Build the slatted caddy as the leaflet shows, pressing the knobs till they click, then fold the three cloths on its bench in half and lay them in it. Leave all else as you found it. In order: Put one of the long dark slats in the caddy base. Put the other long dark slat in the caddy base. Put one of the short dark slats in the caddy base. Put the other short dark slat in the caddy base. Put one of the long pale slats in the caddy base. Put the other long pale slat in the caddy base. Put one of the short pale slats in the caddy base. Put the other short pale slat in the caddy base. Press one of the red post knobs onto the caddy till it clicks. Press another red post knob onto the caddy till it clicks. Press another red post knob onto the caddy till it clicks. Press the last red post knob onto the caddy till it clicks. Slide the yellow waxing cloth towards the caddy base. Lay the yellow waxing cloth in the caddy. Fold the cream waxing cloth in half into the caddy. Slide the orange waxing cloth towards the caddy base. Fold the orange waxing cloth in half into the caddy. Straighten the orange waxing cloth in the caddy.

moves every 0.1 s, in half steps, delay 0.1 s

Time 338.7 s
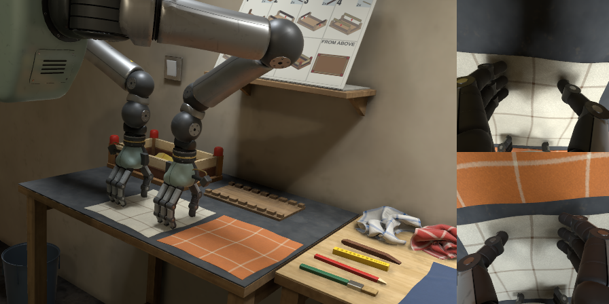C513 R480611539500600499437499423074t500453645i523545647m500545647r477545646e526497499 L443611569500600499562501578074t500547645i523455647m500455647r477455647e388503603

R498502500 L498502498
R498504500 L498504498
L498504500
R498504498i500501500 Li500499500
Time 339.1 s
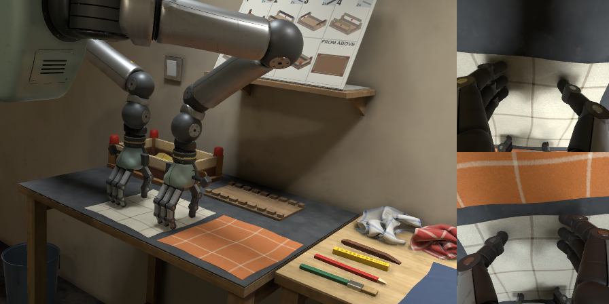C513 R480612539500600499437499423074t500453645i523545647m500545647r477545646e526497499 L443611569500600499562501578074t500547645i523455646m500455646r477455646e389504603

Lt500501500
R498502500m500501500
Lm500499500
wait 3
Rt500503500i500497500m500497500r500496500 L496502499500500500500t500497500i500504500m500504500r500504500
R498502498500500500500t500505500i500495500m500495500r500495500 Lt500495500i500505500m500505500r500505500
Rr500495500 Li500505500m500505500r500505500
Ri500495500m500495500r500495500 L498504500i500505500m500505500r500505500
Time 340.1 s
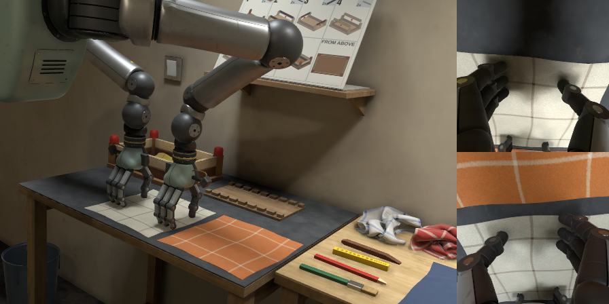C513 R480612539499600499437499423073t500453645i523544646m500544647r477543646e526497499 L443611569499600499562501578072t500547645i523456646m500457646r477456646e389504603

Rt500505500i500495500m500495500r500495500 Lt500495500i500505500m500505500r500505500
Rt500505500i500495500m500495500r500495500 L498502500498500502500
R500504500i500495500m500495500r500495500 Lt500495500i500505500m500505500r500505500
Rt500505500i500495500m500495500r500495500 L498504500500500500500t500495500i500505500m500505500r500505500
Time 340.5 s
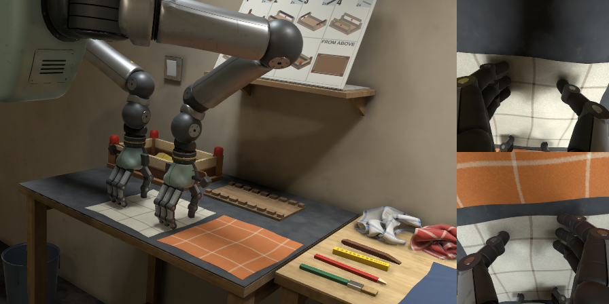C513 R480612538499600499437499423068t500455645i523542646m500541647r477537646e526497499 L444611569499600498562502578065t500545645i523460646m500462646r477460646e389504603

R498502500r500495500 Lt500495500i500505500m500505500r500505500
Rt500505500i500495500m500495500r500495500 Lt500495500m500505500r500505500
Rt500505500i500495500m500495500r500495500 Li500505500m500505500r500505500
Rt500505500i500495500m500495500r500495500 Lt500499500i500505500m500505500r500505500
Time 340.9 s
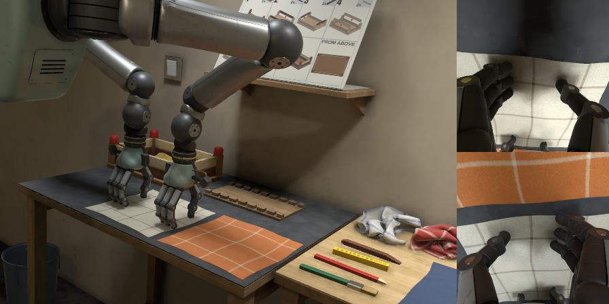C513 R480612538499600499437499423064t500457645i523540646m500539647r477533647e526497499 L444611569499600499562502578061t500544645i523463646m500465647r477463647e389504603

R502502502500500500500t500505500i500495500m500495500r500495500 L496502499m500505500r500505500
Rt500505500i500495500m500495500r500495500 Li500505500m500505500r500505500
R500502500500500500500t500505500i500495500m500495500r500495500 Li500505500m500505500r500505500
Rt500505500i500495500m500495500r500495500 L498504502t500499500m500505500r500505500
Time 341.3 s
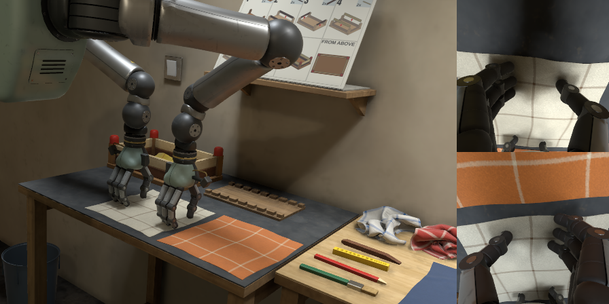C513 R480612539499600498437498422059t500460645i523538647m500537647r477528647e526497499 L443611568499600498562502578057t500544645i523466647m500469647r477467647e389504603

Ri500495500m500495500r500495500 Li500505500m500505500r500505500
Rt500505500i500495500m500495500r500495500 Lm500505500r500505500
Rt500505500i500495500m500495500r500495500 Li500505500m500506500r500505500
R500504500t500505500i500495500m500494500r500495500 L500502502500500500500t500499500i500505500r500505500
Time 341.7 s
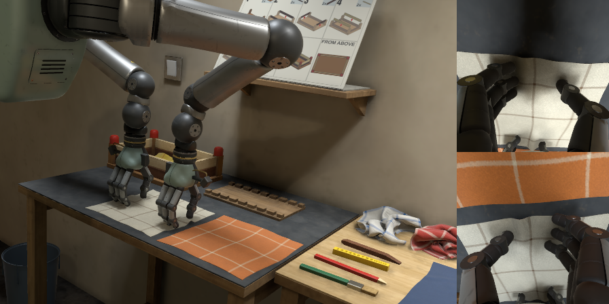C513 R480612538499600498437498422054t500462645i523535647m500534647r477523647e526497499 L443611568499600498562502578055t500544645i523468647m500472647r477469647e389504603

Rt500505500i500495500r500495500 Li500505500m500506500r500506500
Rt500505500i500495500r500495500 L498504502i500505500m500506500r500506500
R498502500t500506500i500495500m500499500r500495500 Li500505500m500507500r500506500
Ri500495500r500495500 Li500506500m500502499r500506500
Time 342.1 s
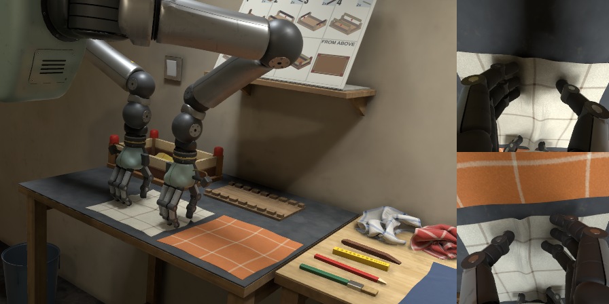C513 R480612539499600498437498422052t500464645i523532647m500533647r477518647e526497499 L443611568499600498562503578052t500544645i523472647m500474647r477475647e389504603

Rt500506500i500495500r500495500 Lr500506499
Ri500494500r500495500 L499502504i500506499r500506499
Rt500506500r500495500 Lr500502500
Ri500494500r500495500 Li500506499
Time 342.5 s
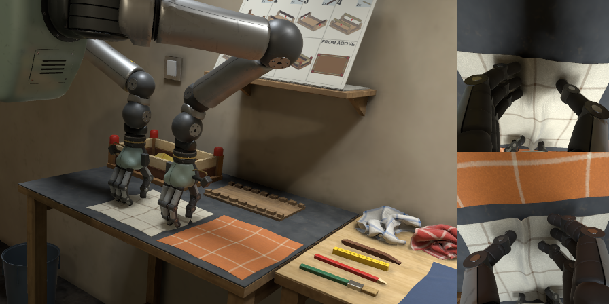C513 R480612539499600498437498422049t500466646i523529647m500533647r477512647e526497499 L443611568499600498562503578050t500544645i523475647m500476646r477480647e389504603

Rt500506499i500499499r500495499 L498502502i500505500r500498500
Rt500507499r500494499 L498504502i500505500
Rr500495500
Rt500506500 Lt500499500i500501500r500500501
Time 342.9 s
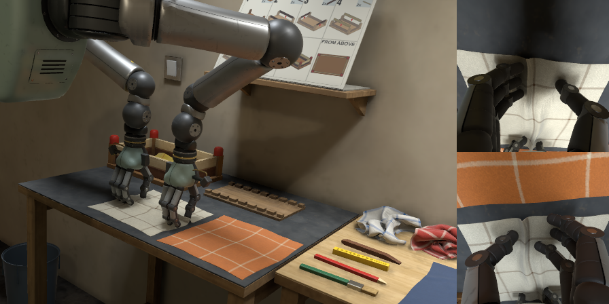C513 R480612539499600498437498423046t500469645i523529647m500533647r477507646e526497499 L443611568499600498562502578049t500543645i523479647m500476646r477480646e389504603

Rt500506499r500496500 Lt500496500i500502499m500501500r500502500
Rr500495500 Lt500493500i500503499m500503499r500503499
Rt500506499
Rt500503499i500499500m500497499r500499499
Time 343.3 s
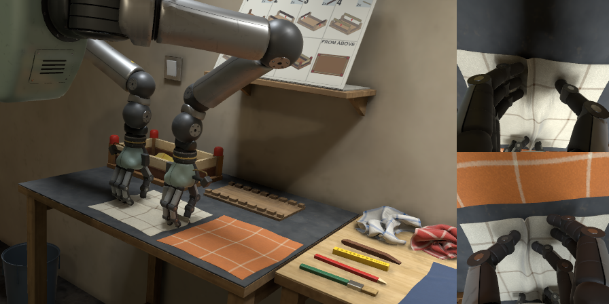C513 R480612539499600499437498422043t500473645i523528646m500534647r477503647e526497499 L443611568499600498562502578048t500542645i523479646m500477646r477479647e389504603

Rt500505499i500497500m500496499r500498499 Lt500494500i500503500r500502500
R500502500 Lr500502500
Rt500503500r500499500
Rt500501500i500498500
Lt500497500m500501501
hold
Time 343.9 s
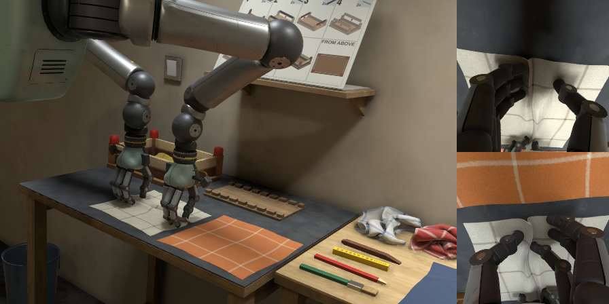C513 R480612539499600498437498423034t500477644i523528646m500530646r477501646e526497499 L444611569499600499562501578043t500540645i523482646m500479646r477483646e389504603

Rt500503499i500496500m500498500r500499499 Lt500495500i500502500m500502500r500502500
Rt500506499i500495500m500497500r500497499 Lt500492499i500503499m500503499r500503499
Rm500497500 L496502499
R500504500i500494499r500497499 Lt500492499i500503500m500502500r500503500
Rt500504499i500494499m500497500 Lt500493499i500503500m500502500
R500502502i500493499m500497500r500498500 Li500503500m500503500r500503500
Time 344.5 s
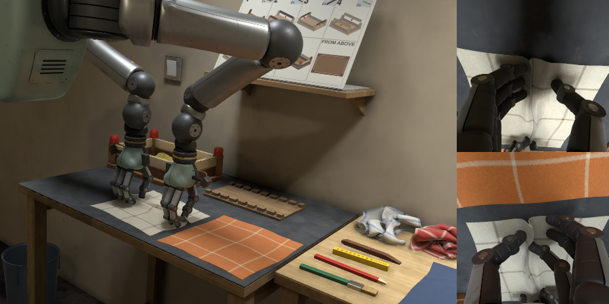C513 R480612538498600498437497423027t500482644i523527646m500527646r477498645e526497500 L444611569499600499562502578036t500535644i523485645m500482646r477486645e389504603

Rt500503499 L497504497t500494500i500503500m500503500r500503500
Rt500503499m500497499 Lt500495500i500503500m500503500r500503500
Lt500494500i500503500r500503500
Ri500497500m500496500 Li500503500m500503500r500503500
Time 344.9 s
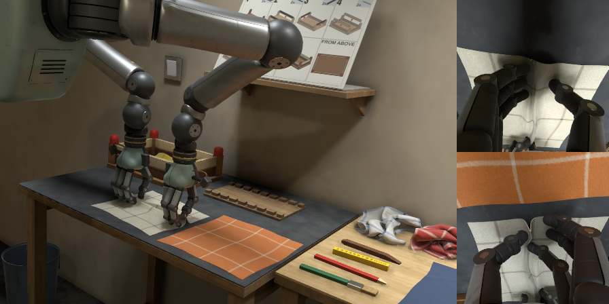C513 R480612538499600498437497422025t500484643i523522646m500527646r477496645e526497500 L444611569499600499562501578031t500533644i523488645m500484646r477488645e389504603

L495502497t500494499
Rt500502500m500498500 L495502497t500494499i500502500m500502500r500502500
Rm500498500 Lt500493499i500502500m500502500r500502500
Ri500496500 L496504499i500502500m500502500r500502500
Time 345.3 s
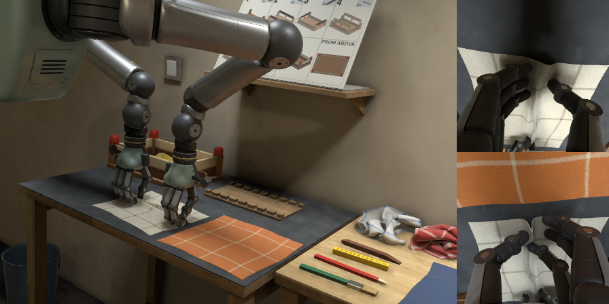C513 R480612538499600498437497422021t500486643i523522646m500524646r477496645e526497500 L444611569499600499562501578025t500530644i523490645m500487646r477491645e389504603

Rt500502500m500498500 Li500502500m500502500r500502500
Lt500495500i500503500m500502500r500502500
Rm500498500 Lt500494500m500502500
Ri500495500 Lt500494499i500503499r500502499
Rt500502500 Li500503499m500502500r500502500
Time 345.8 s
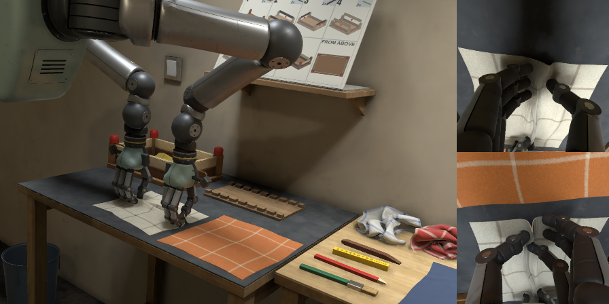C513 R480612538499600498437497423017t500487643i523522646m500522646r477496645e526497500 L444611569499600499562501578021t500529644i523492646m500490646r477493646e389504603

Ri500495499 L495502497t500494499r500503500
L495502497t500494499i500502500r500502500
Rt500502499m500498499 Li500502500m500502500
Ri500495499 Lt500495500i500502500r500502500
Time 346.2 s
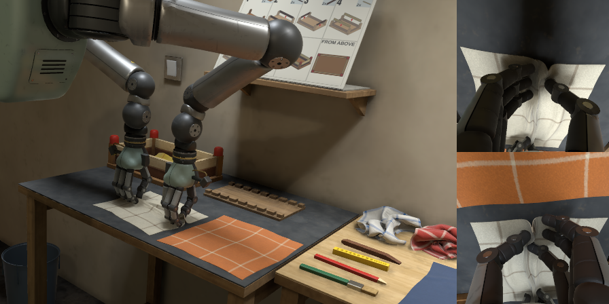C513 R480612538499600498437497423015t500488643i523521646m500521646r477496645e526497500 L444611569499600499562502578016t500526644i523494645m500492646r477495646e389504603

L496504499t500495499i500503499
Rm500499500 Lt500495499m500502499r500502499
Lt500495499r500502499
L494502499i500502500
Lm500501500
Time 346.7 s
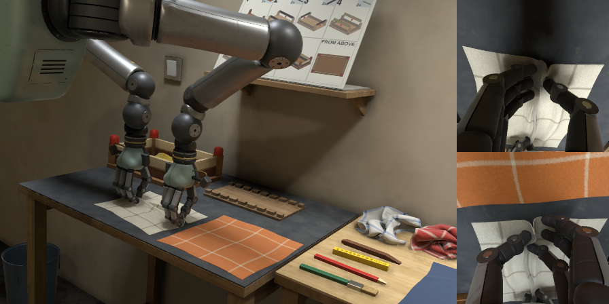C513 R480612538499600498437497423013t500489642i523521646m500520645r477496645e526497500 L444611569499600499562502578011t500523644i523498645m500494645r477498645e389504603

Lr500501500
Lt500496499m500501500r500502500
Li500501500m500501500
Lt500496499
L496502499i500501500m500501500
Lm500501500r500501500
Lt500497500i500501500
R502500502t500504499i500493499m500498500r500498499 Lt500493498i500503499m500503499r500503499
Rt500505498i500492499r500497499 L496500499t500491498i500504499m500504499r500504499
R500498500t500506498m500497500 L496498499i500505498
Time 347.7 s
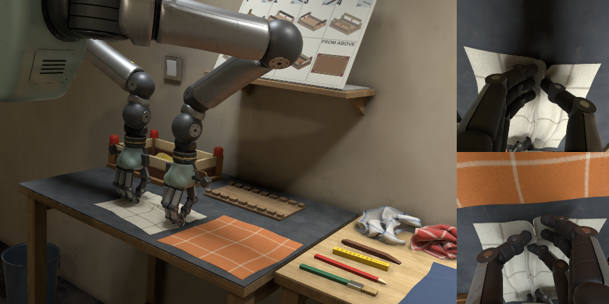C513 R480612539499600498437497423010t500491642i523518646m500518645r477496645e526497500 L443611569499600498562502578003t500518643i523500645m500497644r477500645e389504603

R498496500i500494499r500498499 Lm500503500r500504499
R498496500i500496499m500498499 L498496500t500494498i500504499m500504499r500504499
Rt500503498i500497499m500498499 Lt500494498i500504499m500505499r500504499
Rt500503499r500499499 Lr500504499
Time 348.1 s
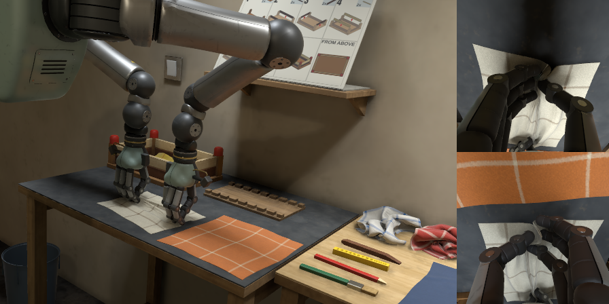C513 R480612539499600498437498422005t500494641i523513645m500516645r477495645e526497499 L444611568499600498562502578001t500516643i523502644m500497645r477502645e389504603

Lt500493498
Li500503499m500505498
hold
Ri500499500 Lm500506498
Lt500492497r500503498
Rm500498500
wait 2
Rt500503499
hold
R498496500 L496496499
R498492500500502500500 L496492499500502500500
R498486500500504498500 L496486499500504500500
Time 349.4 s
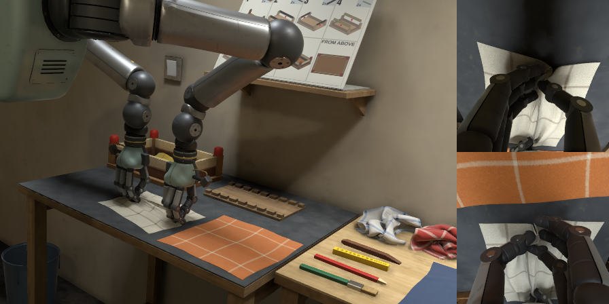C513 R480611539499600498437498422003t500495641i523511644m500516645r477495644e526497499 L443611568499600498562502578001t500516643i523504644m500498646r477504645e389504603

R500480500500506498500 L496480499500504500500
R500476500 L497476497500506500500
R498474500502504498500 L497474497500506500500
R498472500502504498500 L497470497
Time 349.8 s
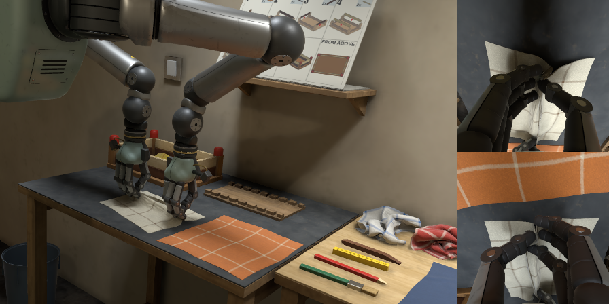C513 R480608539499600499435499424003t500495641i523511644m500516645r477495644e526495498 L443607568499600498565502576001t500516643i523504644m500498646r477504644e389501604

R498468500 L497466497
R500464502i500499500 L497464497
R498460500500498500500 L496460499502498500500
R498456498500498498500 L496456499e497466503
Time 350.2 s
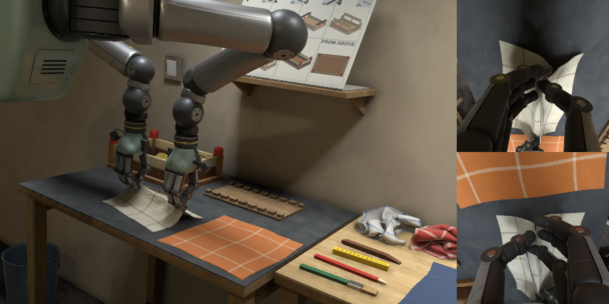C513 R480601539500600500433500426003t500495641i523511644m500516645r477495644e527492496 L443600568499600498566502575001t500516643i523504644m500498646r477504644e388497605

R498456498500498498500 L495458497500498498500e503452503
R500458502 L497460497500498498500e500452500
R498462500 L496462499
R498468500500498498500 L496466499500498500500
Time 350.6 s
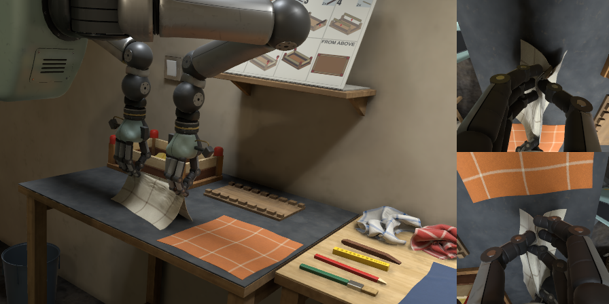C513 R481591540500600500434501424003t500495641i523510644m500516645r477495644e528486494 L443590567500600499565501576001t500516643i523504644m500498646r477504644e388486605

R500474500 L496476499e500474498
R497480505502498498500 L493482503502498498500e498470500
R493484513503498497500 L490484510505498497500e496472499
R486488524503498497500 L483488521505498497500e484478509
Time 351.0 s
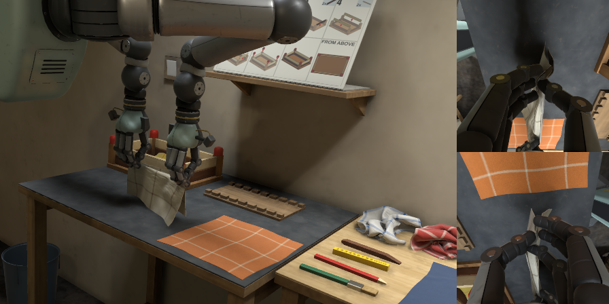C513 R481586540501600501435502424003t500495641i523510644m500516645r477495644e528484493 L443585568500600500564500577001t500516643i523504644m500498646r477504644e387482605

R480488534505498497500 L476490532505496497500e474484515
R474490543505498497500e484488552 L472492543505496497500
R470490549505498495500 L469492546503498497500
R470492551505498495500 L467492548503498495500
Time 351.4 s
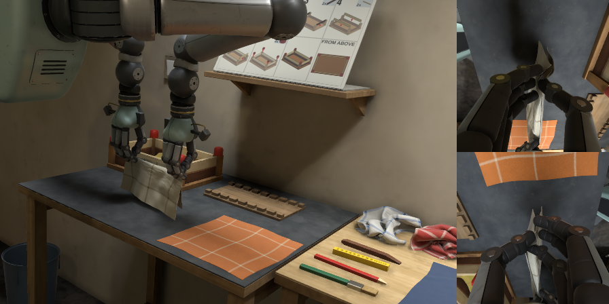C513 R476584549504600505437506423003t500495641i523510644m500516645r477495644e524481506 L438583576503600504562495578001t500516643i523504644m500498646r477504644e379477609

R468492550505498497500 L466494550505498495500
R470494549505498497500 L467494546505498497500
R471496547505498497500 L469496544505498497500
R471498545505500497500 L470498542505500497500e455508518
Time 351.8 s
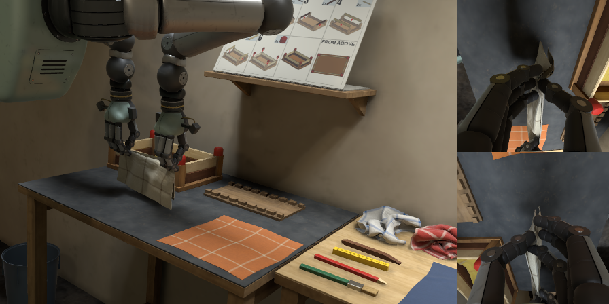C513 R471583559506599508438510422003t500495641i523510644m500516645r477495644e520481515 L432582585506600507561491579001t500516643i523504644m500498646r477504644e371476613

R472498543505500497500 L470498542505500497500
R472498543505500495500 L472498543505498497500
R474498543505500495500 L472500543505498497500
R474498541505500497500 L472498541505500497500
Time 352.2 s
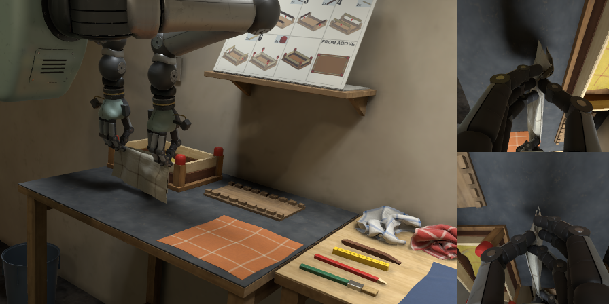C513 R464583571510599512439515422003t500495641i523510644m500516645r477495644e512481528 L425582597508599510560487579001t500516643i523504644m500498646r477504644e359476617

R472498541505500497500 L472498541505500495500
R472498541505500497500e464488541 L472498541505500495500
R472498541505500497500e458472542 L470500540505500497500
R472498543505500497500e456478541 L472500543505500497500
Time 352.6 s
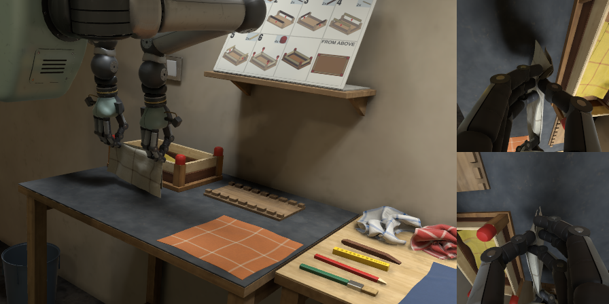C513 R459583581512598515440519423003t500495641i523510644m500516645r477495644e504478537 L419582606511598514560482578001t500516643i523504644m500498646r477504644e349476619

R472498543505500497500 L472498543505500497500
R472496543505498497500 L472498543505500497500
R475498537505498497500 L475500539505500497500
R479498530505500497500 L478498532
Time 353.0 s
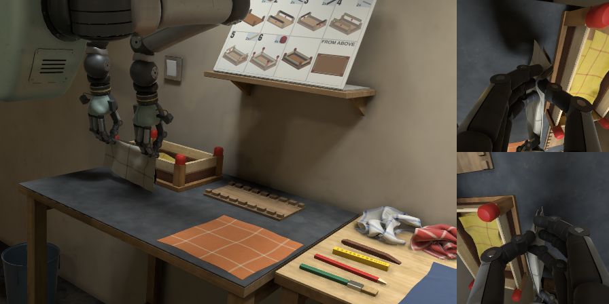C513 R453582591514597518441523423003t500495641i523510644m500516645r477495644e496477544 L413582616513598517559478578001t500516643i523504644m500498646r477504644e340476620

R485498521 L484498523502498498500
R491498512 L491498512
hold
L500498498
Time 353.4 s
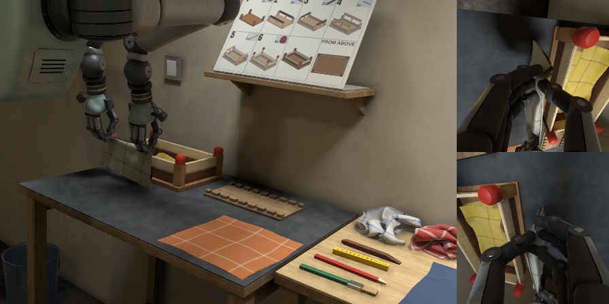C513 R450582595515597520441525423003t500495641i523510644m500516645r477495644e493478547 L411582621514597519558477578001t500516643i523504644m500498646r477504644e337477620

hold
hold
hold
hold
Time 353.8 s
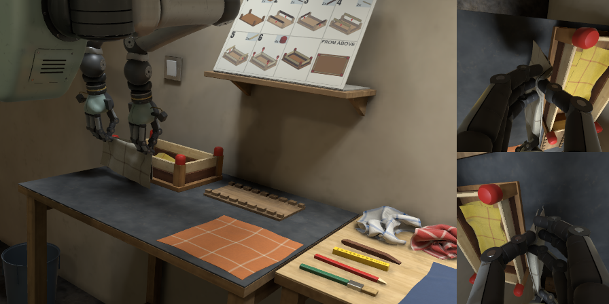C513 R450582595515597520441525423003t500495641i523510644m500516645r477495644e493478547 L411582621514597519558477578001t500516643i523504644m500498646r477504644e337477620

R503500497 L501498496
R503500495
hold
hold
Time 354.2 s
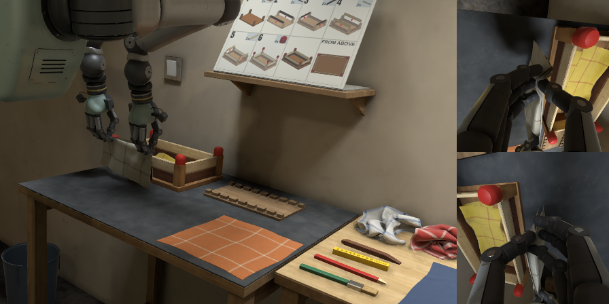C513 R450583595515597520441525423003t500495641i523510644m500516645r477495644e494478546 L411582621514597519558477578001t500516643i523504644m500498646r477504644e337477620

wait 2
R507498504502500498500 L507500504502500498500
R516500510 L514500509e516498500
R523502516502500498500 L521502517502500498500
R528502521503500497500 L526502522503500497500
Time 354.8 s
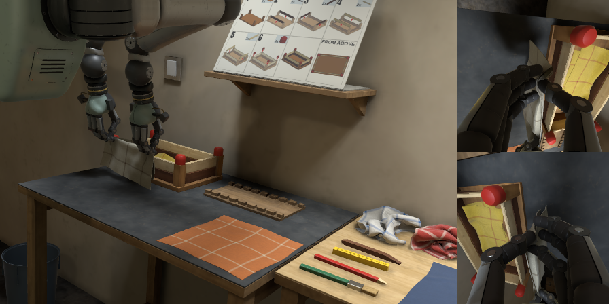C513 R452583596516597521441526423003t500495641i523510644m500516645r477495644e494478546 L412583622515597519558476578001t500516643i523504644m500498646r477504644e338476620

R528502523 L528502523505500497500
R526502522502500498500 L525502524505500497500
R523502524502500498500 L523504524
R521502523503500497500 L521504525502500498500
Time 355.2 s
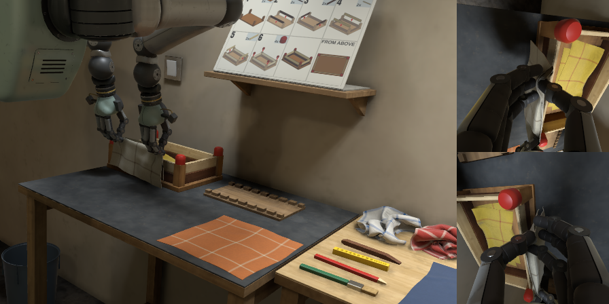C513 R458584602518596522442528424003t500495641i523510644m500516645r477495644e495479545 L419584628517596522558472577001t500516643i523504644m500498646r477504644e343478620

R521504525 L519502527502500498500
R521504525502500498500 L519502525502500498500
R519504523 L519504523502500498500
R519504523502502498500e495500503 L517504522502500498500
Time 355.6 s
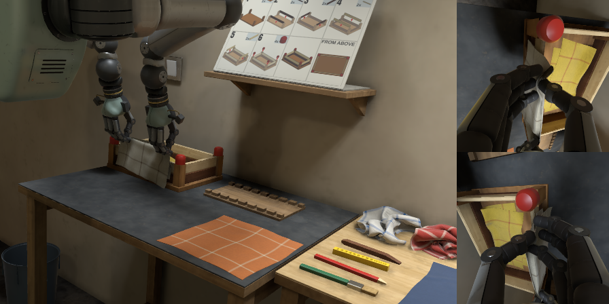C513 R463585608519595523442530424003t500495641i523510644m500516645r477495644e495480546 L423585634518596523558471576001t500516643i523504644m500498646r477504644e346480620

R517504522 L517506522502500498500
R516504522502500500500 L516506522
R516508518 L514506520
R516508518 L514508520
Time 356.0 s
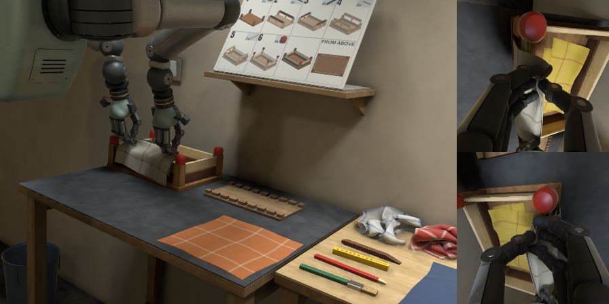C513 R466586613519595524442531425003t500495641i523510644m500516645r477495644e494480547 L427586639518595524558470576001t500516643i523504644m500498646r477504644e349481620

R514510518 L514510518
R513510515 L513510515
R511510513 L511510515
R511510513 L511510515
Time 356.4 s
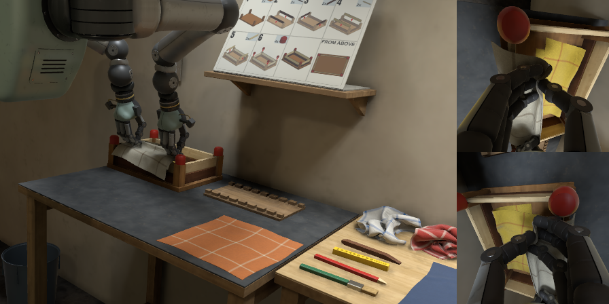C513 R470589618519595524442531425003t500495641i523510644m500516645r477495644e493482548 L430589643518595524558470576001t500516643i523504644m500498646r477504644e352483619

R511512513 L511510513e519506496
R511512513 L509512512
R508512510 L508512510
R506512508 L506512508
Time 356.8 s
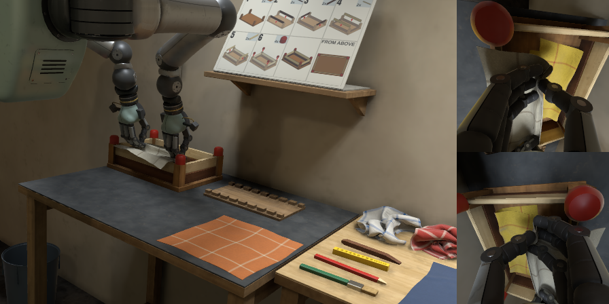C513 R473592621519595524442531425003t500495641i523510644m500516645r477495644e491485549 L433592647518595524557470576001t500516643i523504644m500498646r477504644e356485619

R505508505 L505508505
R503504503 L503504505
R502502498
hold
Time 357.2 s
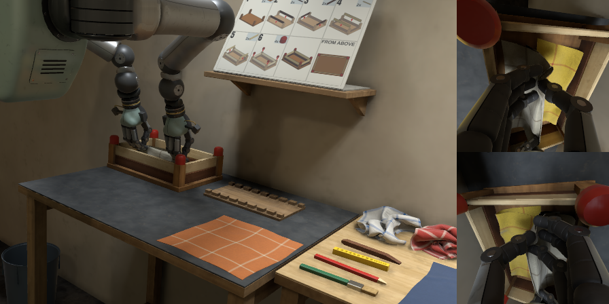C513 R474594623519595524442531425003t500495641i523510644m500516645r477495644e491487549 L434594649518595524557470576001t500516643i523504644m500498646r477504644e358486618

hold
hold
R500488498 L498488498
R500476498 L498476498
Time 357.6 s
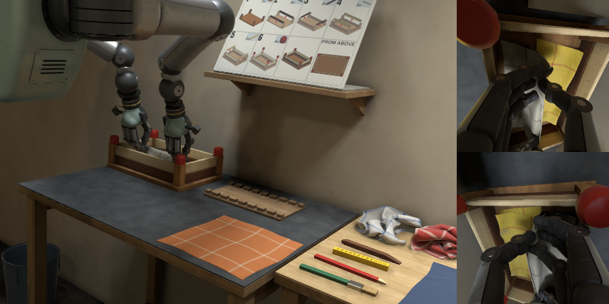C513 R474594623519595524442531425003t500495641i523510644m500516645r477495644e491487549 L434594649518595524557470576001t500516643i523504644m500498646r477504644e358487618

R500466498 L500466500
R502460500 L502462500
R502460500 L502460502
R503462503 L503462503
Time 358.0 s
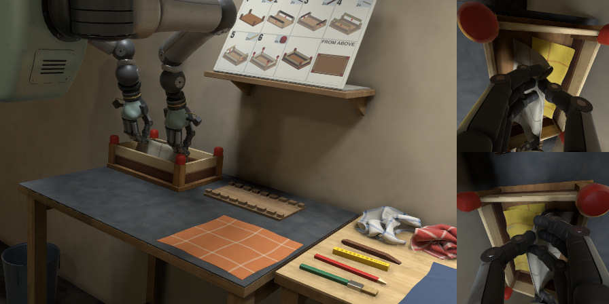C513 R474586623519595525442531425003t500495641i523510644m500516645r477495644e492482548 L435586649518595524557470576001t500516643i523504644m500498646r477504644e356482618

R508464508502500498500 L506464508502500498500
R511466513 L511466513
R516470518503500497500e488482506 L516468520502500498500
R519474523 L519474525503500497500
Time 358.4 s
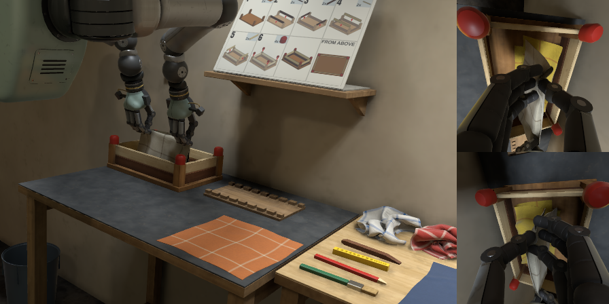C513 R477579627521594526443533425003t500495641i523510644m500516645r477495644e492478548 L437579653519595526557468576001t500516643i523504644m500498646r477504644e357478618

R519482525502500498500 L519482527503500497500
R519488525502500498500 L519488525502500498500
R521492525502500498500 L521492525
R522492528 L520492527502498498500
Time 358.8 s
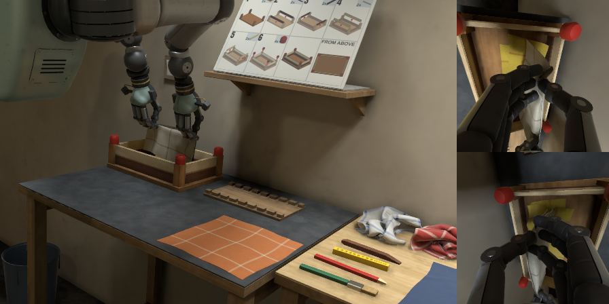C513 R481576633522594527443535425003t500495641i523510644m500516645r477495644e489477549 L442576659521594527557466575001t500516643i523504644m500498646r477504644e361479617

R521494525502500498500 L521494525
R517496522 L517496522502500498500
R514498518 L514496518
R511498513 L509496514
